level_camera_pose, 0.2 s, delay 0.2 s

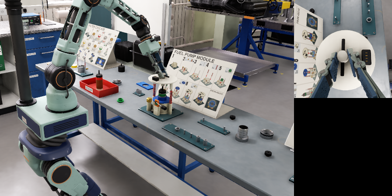R 91 512 1533, 45 84 -30, -56 0 -83, 25. Base. Camera 725, 1 39 92, 100 -2 0
R523628633545584470444500417025 B500500500

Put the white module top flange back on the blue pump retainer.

R522630633544584470444500417000
